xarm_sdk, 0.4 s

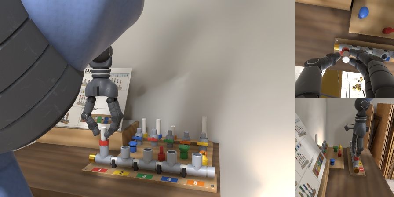R 532 47 957, 0 0 -100, 31 -95 0, 22, tips 0 -23 176, 15 21 178, -15 21 178. Camera -35 -471 1168, 85 51 -14, 51 -86 -1
arm.set_servo_cartesian([531.8, 47.5, 956.6, -179.8, 0.1, 18.3])
arm.set_gripper_position(123)
arm.move_thumb(0.0, -23.4, 176.3)
arm.move_index(15.2, 20.8, 177.5)
arm.move_middle(-15.2, 21.4, 178.2)

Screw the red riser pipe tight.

arm.set_servo_cartesian([530.3, 45.8, 956.8, -179.7, 0.0, 62.3])
arm.set_gripper_position(121)
arm.move_thumb(0.0, -22.8, 175.9)
arm.move_index(15.2, 20.3, 177.5)
arm.move_middle(-15.2, 21.6, 178.2)
